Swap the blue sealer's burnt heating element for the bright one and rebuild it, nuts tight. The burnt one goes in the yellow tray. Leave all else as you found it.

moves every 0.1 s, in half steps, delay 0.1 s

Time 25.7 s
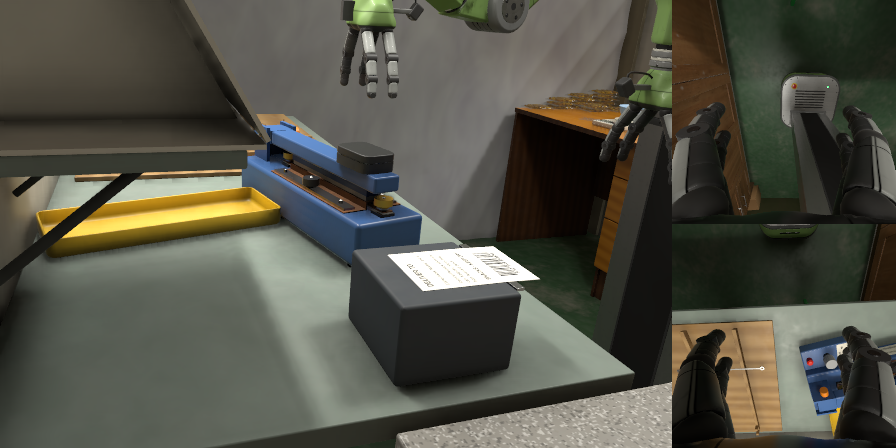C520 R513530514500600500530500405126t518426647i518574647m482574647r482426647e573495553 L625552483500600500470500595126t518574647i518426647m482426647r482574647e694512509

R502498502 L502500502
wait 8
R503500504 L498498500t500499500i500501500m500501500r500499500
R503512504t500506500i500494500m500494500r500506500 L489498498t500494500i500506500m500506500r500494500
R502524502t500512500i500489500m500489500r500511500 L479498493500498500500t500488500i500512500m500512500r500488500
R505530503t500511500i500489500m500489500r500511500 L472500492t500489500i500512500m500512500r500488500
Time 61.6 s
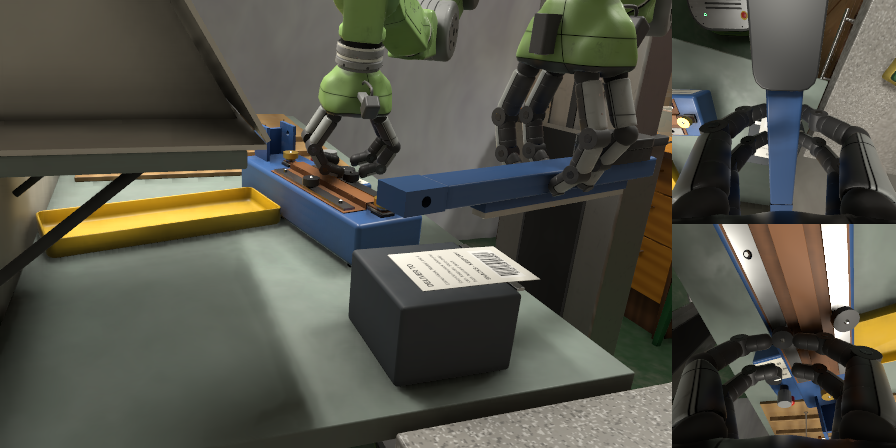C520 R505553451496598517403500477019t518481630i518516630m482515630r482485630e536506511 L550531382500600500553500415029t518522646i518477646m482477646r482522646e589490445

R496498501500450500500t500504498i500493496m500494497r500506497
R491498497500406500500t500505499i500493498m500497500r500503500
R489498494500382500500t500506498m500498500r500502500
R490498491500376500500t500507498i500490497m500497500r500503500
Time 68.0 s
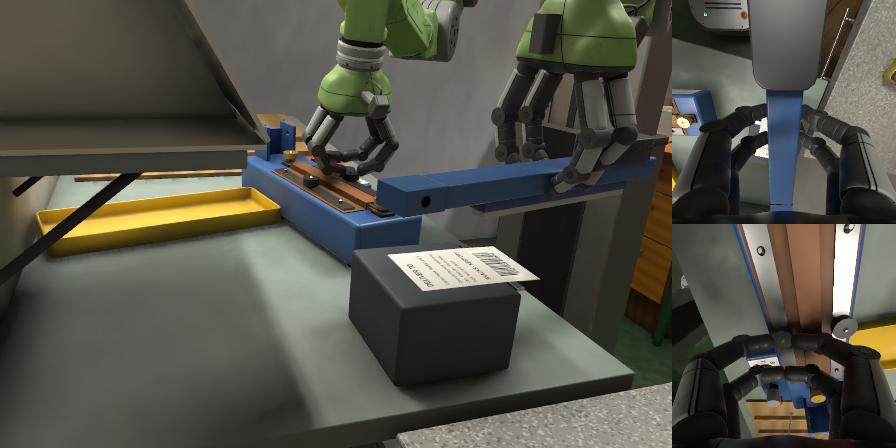C520 R504552450492598515411500455016t518483630i518515630m482507626r482493626e536506511 L550531382500600500553500415029t519522646i518477646m482477646r482522646e589490445

R490502491500376500500t500507497i500490496m500499500r500501500
R492502491500376500500t500505498i500492497m500501501r500499501
R496502488500378500500t500504498i500494498m500503502r500497502
R500502488500378500500t500503499i500495499m500504502r500496502
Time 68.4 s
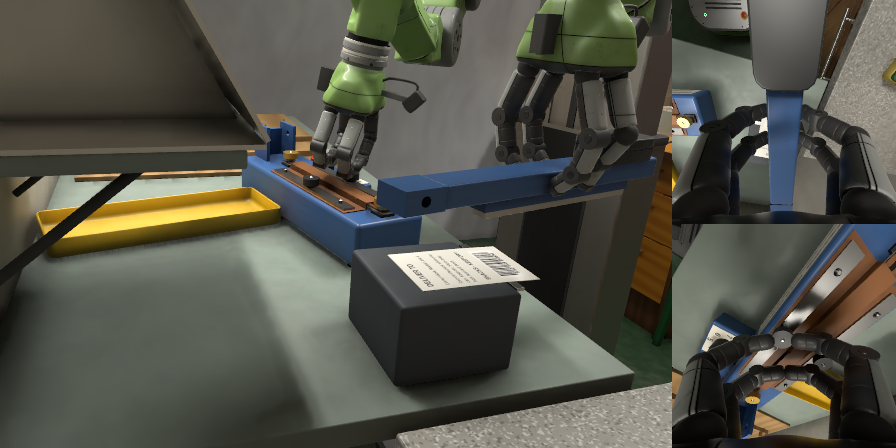C520 R502552447483599502487500401016t518483630i518515630m482508627r482492627e539509516 L550531382500600500553500415029t519522646i518477646m482477646r482522646e589490445

R502502489500376500500t500502499i500497499m500504502r500496502
R507502491500376500500m500503501
R509502490500376502500i500498499m500503501r500497501
R511504494498376500500i500496499m500501500r500499500
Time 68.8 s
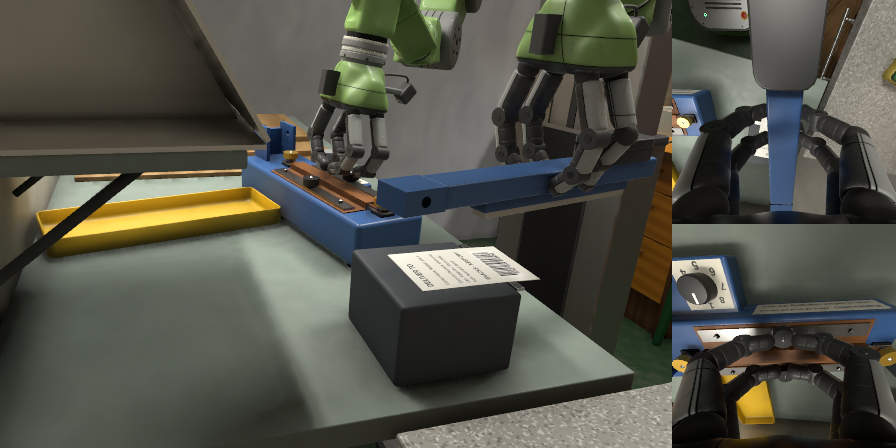C520 R503552443487599490560500420016t518484630i518515630m482511629r482489629e539510519 L550531382500600500553500415029t519522646i518477646m482477646r482522646e589490445

R514502498498374500500t500503499i500494498m500498499r500502499
R516502501500376500500
R517504503500378500500
R515504508500376500500
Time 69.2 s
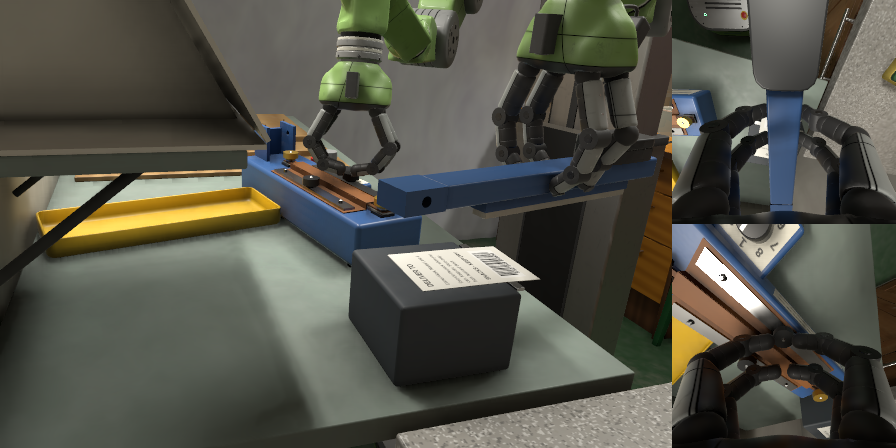C520 R506552442499599483600500495016t518484630i518516630m482510628r482490629e538510521 L550531382500600500553500415029t519522646i518477646m482477646r482522646e589490445

R514504512500376500500
R512504514500376500500
R511504516500376498500
R507504519500376498500
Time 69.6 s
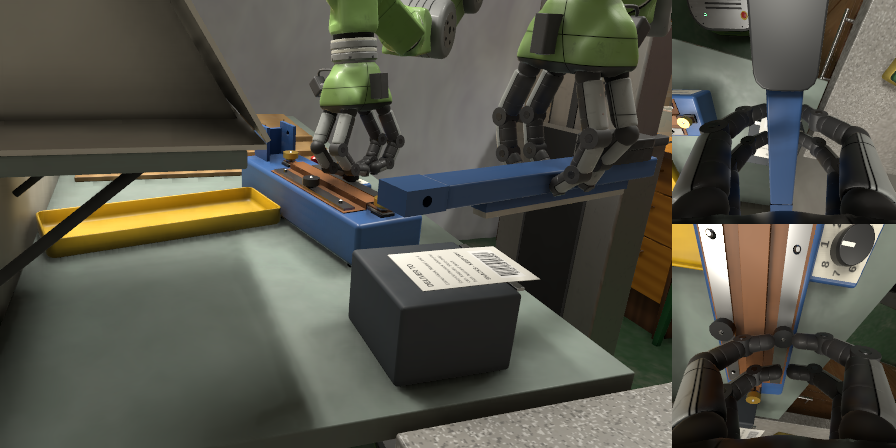C520 R510552443512599489567500574016t518484630i518516630m482510628r482490628e536506519 L550531382500600500553500415029t519522646i518477646m482477646r482522646e589490445

R503504520500376498500
R499504520500376500500
R495504521500376500500
R493504519500374500500
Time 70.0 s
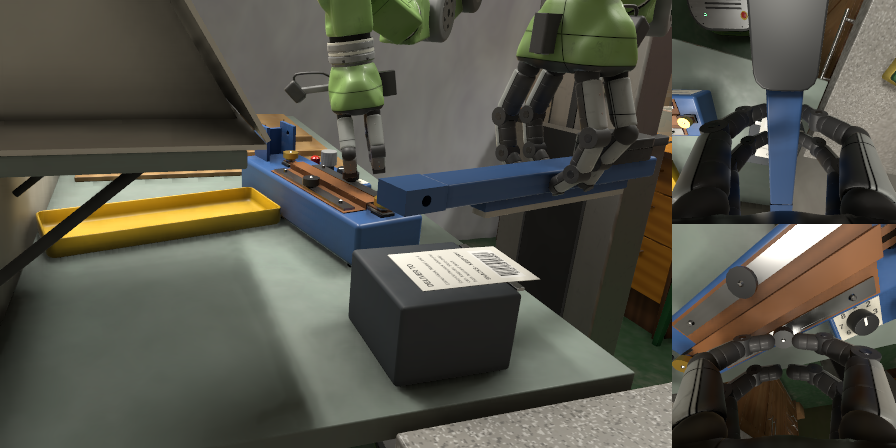C520 R511552447516599503486500599016t518484630i518516630m482510628r482490628e534499515 L550531382500600500553500415029t519522646i518477646m482477646r482522646e589490445

R491504518500376498500
R486504516502376498500
R486504512502382500500i500495499
R489504510502418500500t500501500i500499500
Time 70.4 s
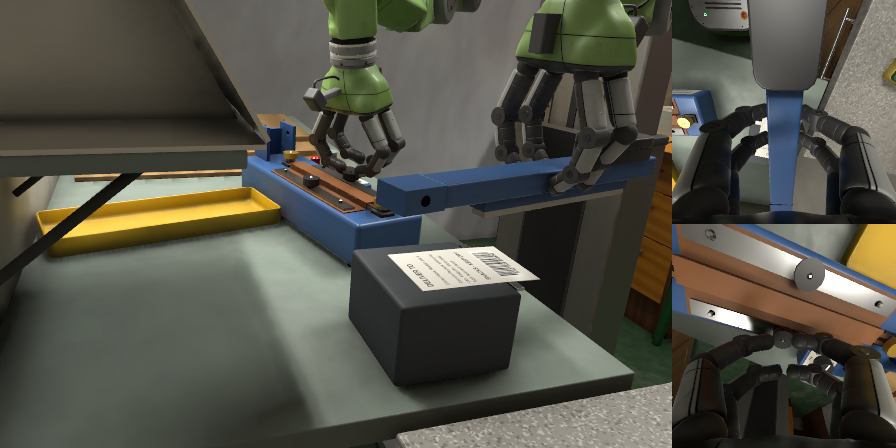C520 R508552450509599514415500552016t518483630i518515630m482510628r482490628e534491512 L550531382500600500553500415029t519522646i518477646m482477646r482522646e589490445

R497504505500468500500t500500499i500501500m500501500r500499500
R504504501500536500500t500499500i500502500m500502500r500498500
R510504498500590500500t500498500i500503500m500503500r500497500
R513500496500618500500t500497500i500503500m500503500r500497500
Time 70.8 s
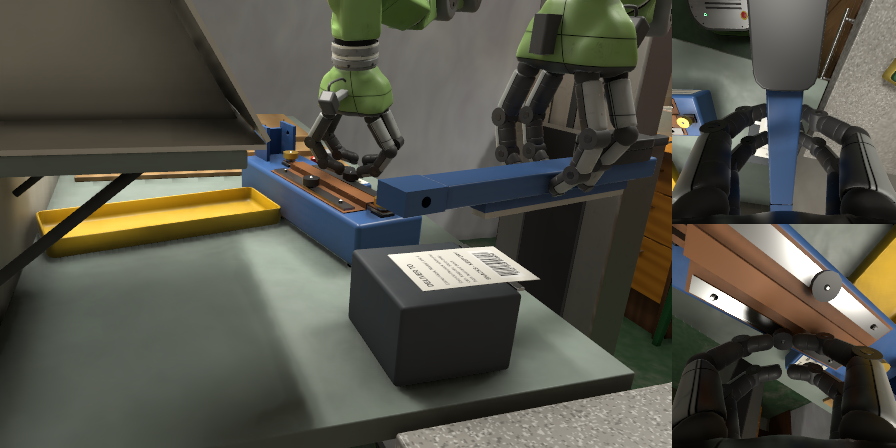C520 R508552450508599515412500547018t518482630i518517630m482511628r482489628e535490512 L550531382500600500553500415029t519522646i518477646m482477646r482522646e589490445

R511500492500624500500t500494500i500506500m500508500r500492500
R509498490500624498500i500504500m500508501r500492501
R506498489500624498500t500498501m500507502r500493502
R504498487500624500500t500501501m500504502r500496502
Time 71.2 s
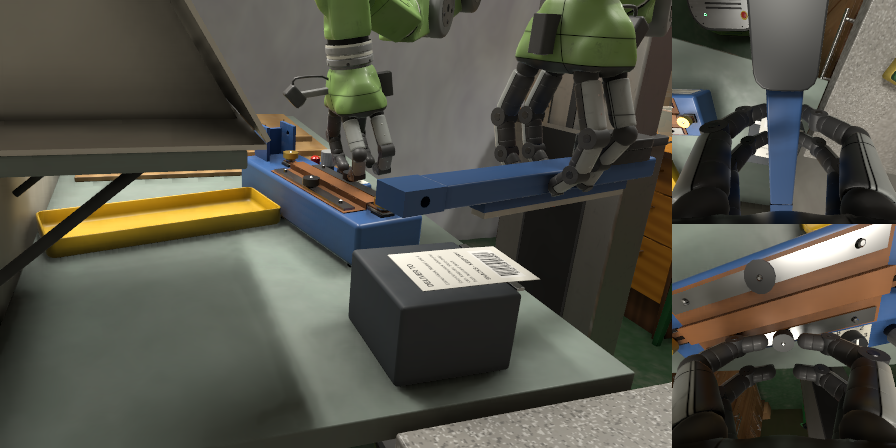C520 R510553447517599504481500598029t518477630i518522630m482518629r482482629e534497514 L550531382500600500553500415029t519522646i518477646m482477646r482522646e589490445

R498498486500624500500
R494498489498624500500
R490500489498624500500m500501500r500499500
R489500494500624500500
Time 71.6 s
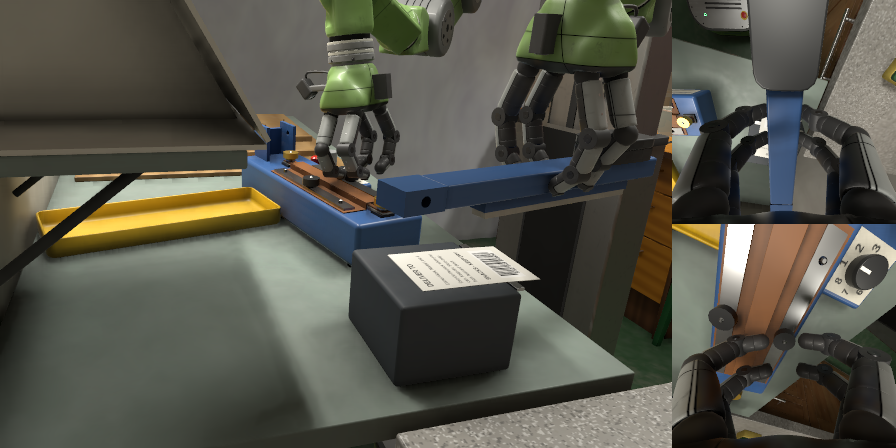C520 R509553444513599489564500577028t518478631i518522630m482521630r482479630e535505518 L550531382500600500553500415029t519522646i518477646m482477646r482522646e589490445

R487498496500624500500
R486498498500624500500
R484498501500624500500
R485498505498624500500
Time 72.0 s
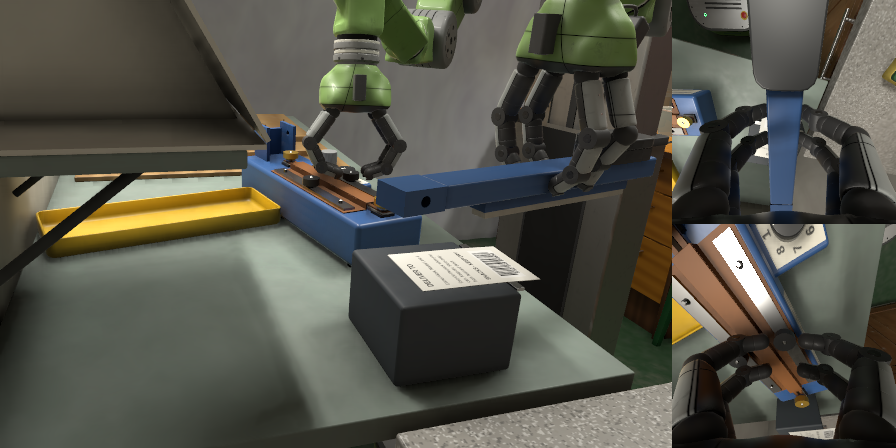C520 R506553442500599483600500499028t518478631i518522630m482522630r482478630e537510521 L550531382500600500553500415029t519522646i518477646m482477646r482522646e589490445

R485498510498624500500
R488498514500624500500
R490498516500624500500
R493500517500622500500
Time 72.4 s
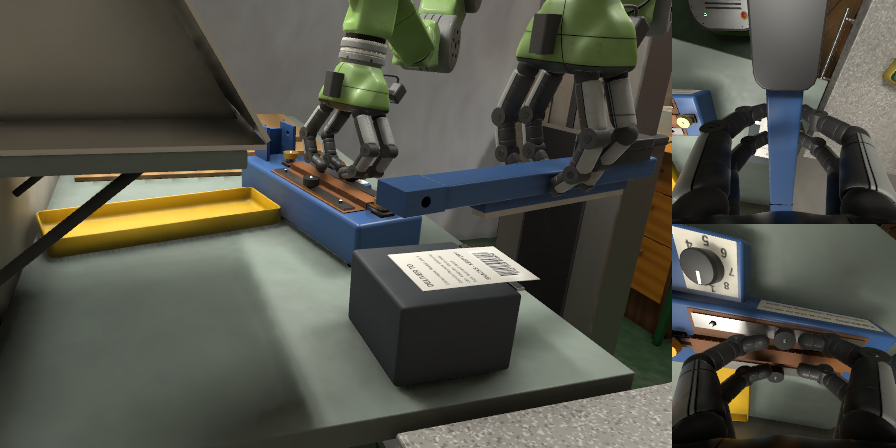C520 R503553444487599489562500421028t518478631i518522630m482522630r482478630e539511520 L550531382500600500553500415029t519522646i518477646m482477646r482522646e589490445

R495498519500622500500
R499498520500624500500
R503498520500624500500
R507498519500624500500
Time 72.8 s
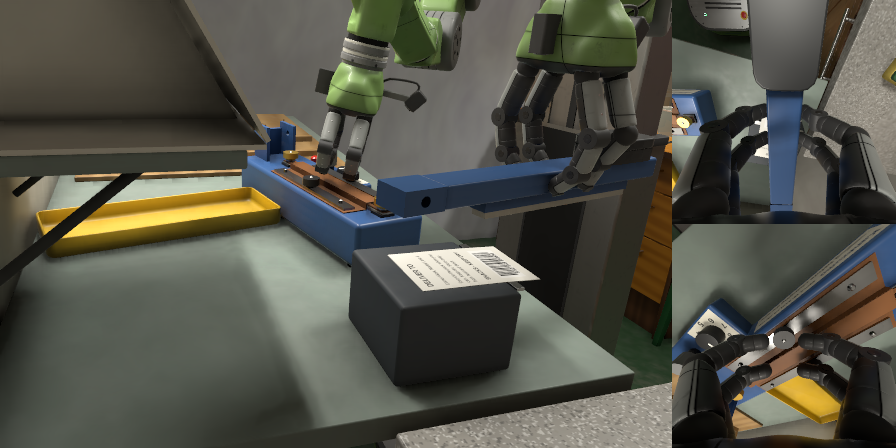C520 R502553447483599504478500402028t518478631i518522630m482522630r482478630e539510516 L550531382500600500553500415029t519522646i518477646m482477646r482522646e589490445

R511498516500624500500t500503500i500498500m500498500r500503500
R512498514500624500500t500505500i500496500m500495500r500505500
R514498512500614500500t500505500
R510498509500574500500i500496501m500495500r500505500
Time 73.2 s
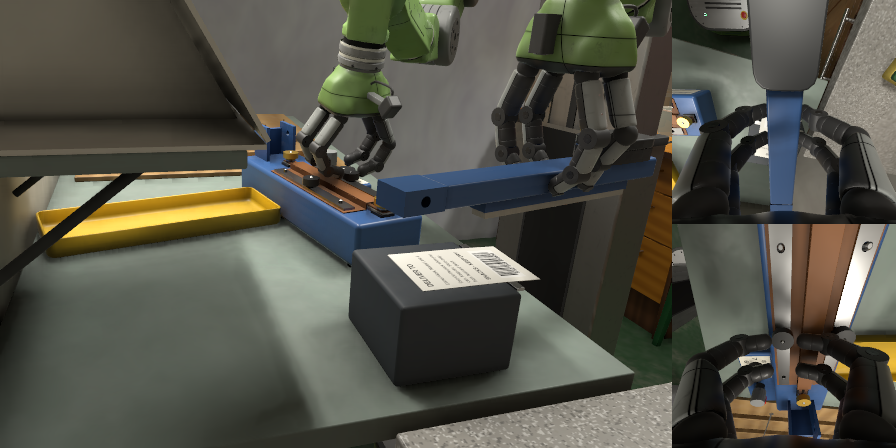C520 R504553450492599515411500455022t518481631i518520630m482519630r482481630e537508512 L550531382500600500553500415029t519522646i518477646m482477646r482522646e589490445

Rt500498499i500496500m500496500r500504500
Rt500498499i500495500
Rt500501499i500498499m500498499r500502499
R500498502500492500500t500505498i500495497m500495497r500505497
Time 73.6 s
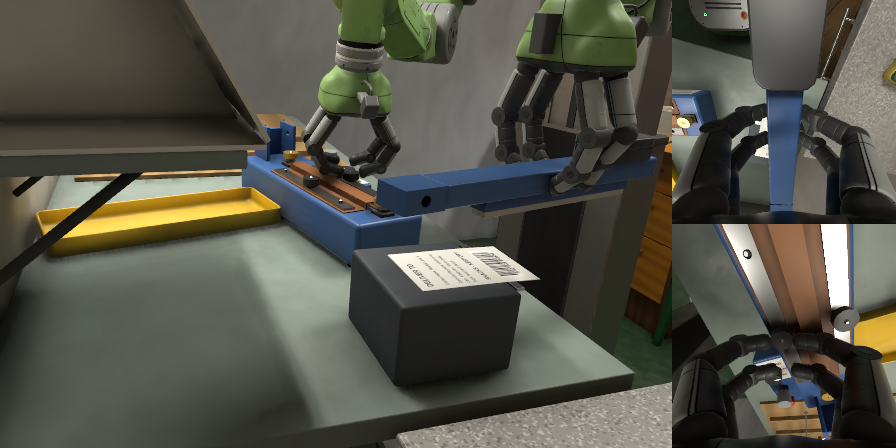C520 R505553451496599517403500476020t518480630i518516631m482515630r482486630e536507511 L550531382500600500553500415029t519522646i518477646m482477646r482522646e589490445

R496498501500450500500t500504499i500498498m500498498r500502498
R491498497500406500500t500505499i500496498m500497499r500503499
R489498494500382500500i500495499m500497500r500503500
R489498492500378500500t500505498i500494498m500497499r500503499
